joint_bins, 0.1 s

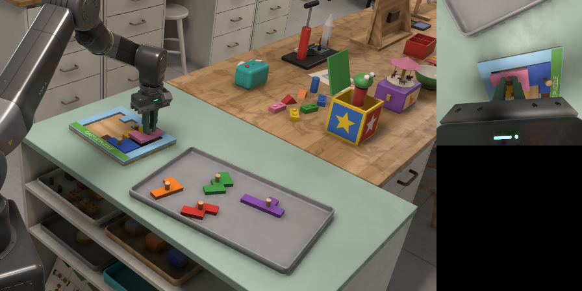R joints -38 65 54 0 61 -62, 620 358 63, 0 0 -100, -98 -19 0, 14. Torso joints 476. Base. Camera -29 -978 919, 48 71 -52, 86 -50 11

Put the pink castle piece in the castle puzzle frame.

128 129 128 128 127 128 0 128 128 128 128
